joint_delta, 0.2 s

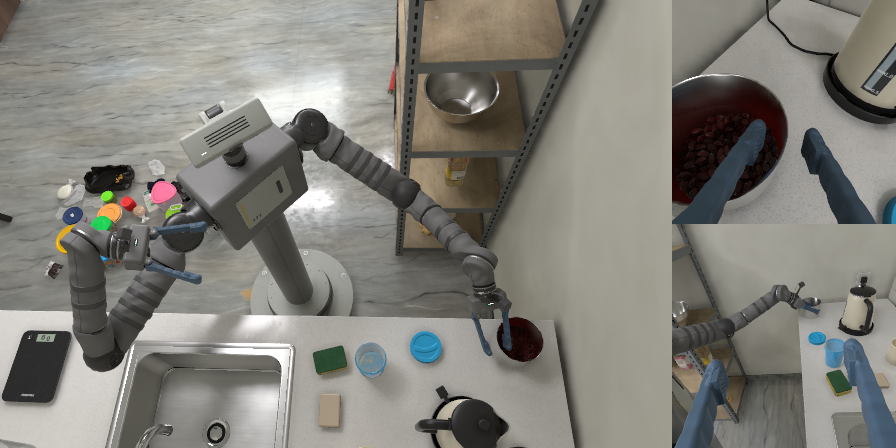R joints 60 70 36 140 -85 112 -3, 217 -248 1369, 63 69 -35, 75 -66 5, 124. L joints 60 19 -32 57 -144 65 -36, 850 181 981, 69 -40 -60, -50 -87 0, 41. Camera 832 -267 2364, -38 26 -89, 70 71 -9

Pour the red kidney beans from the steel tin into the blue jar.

L500499500498500499499460
